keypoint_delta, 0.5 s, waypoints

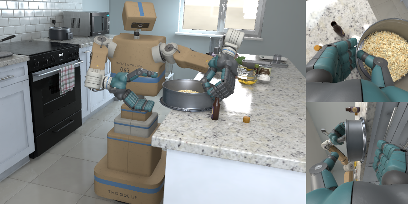R 3 366 1279, 98 10 -15, -9 100 2, 120, tips 0 -75 180, 43 71 184, 14 71 184, -14 71 184, -43 71 184. L 263 340 1184, -35 82 -45, -78 1 62, 0, tips 0 12 179, 43 -10 183, 14 -10 183, -14 -10 183, -43 -10 183. Camera 1324, 1 31 95, 100 -4 0

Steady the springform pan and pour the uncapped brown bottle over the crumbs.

R538502497496537503505458502t500521500i500479500m500479500r500479500l500479500 L500499500496500504503500498t500485492i500507497m500507497r500507497l500510495
